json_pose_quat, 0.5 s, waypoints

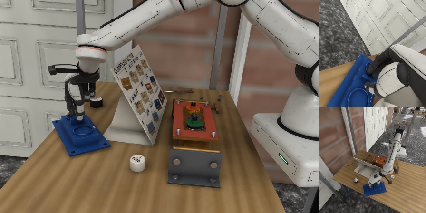R 780 -231 81, 0 0 -100, 41 -91 0, 27, tips 22 42 177, 34 90 178, 9 90 178, -14 57 94, -30 55 84. Base. Camera 623 690 516, -13 -91 -40, -99 12 6
{"arm": {"position": [0.780, -0.231, 0.081], "rotation": [0.001, 0.978, 0.208, -0.002], "gripper": 0.027, "thumb": [0.022, 0.042, 0.177], "index": [0.034, 0.090, 0.178], "middle": [0.009, 0.090, 0.178], "ring": [-0.014, 0.057, 0.094], "little": [-0.030, 0.055, 0.084]}, "base": [0.000, 0.000, 0.000]}

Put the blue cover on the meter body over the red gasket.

{"arm": {"position": [0.780, -0.230, 0.066], "gripper": 0.026, "thumb": [0.021, 0.042, 0.176], "ring": [-0.014, 0.057, 0.093]}}
